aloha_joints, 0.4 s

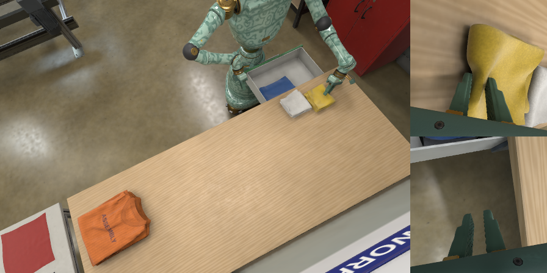R joints 78 67 -123 135 35 -68 23, 342 -265 856, 45 7 -89, 89 0 45, 16. L joints 48 15 -23 50 77 -82 29, 621 187 827, 26 -47 -84, 0 -87 49, 21. Torso joints 369. Base. Camera 1049 -750 2189, -36 8 -93, 43 90 -9
[0.838, 0.255, -0.407, 0.869, 1.344, -1.428, 0.507, 0.19, 1.359, 1.175, -2.144, 2.351, 0.609, -1.188, 0.407, 0.14, 0.369, 0.000, 0.000, 0.000]

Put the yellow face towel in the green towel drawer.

[0.836, 0.251, -0.386, 0.846, 1.377, -1.420, 0.470, 0.19, 1.359, 1.175, -2.144, 2.350, 0.609, -1.188, 0.407, 0.14, 0.369, 0.000, 0.000, 0.000]
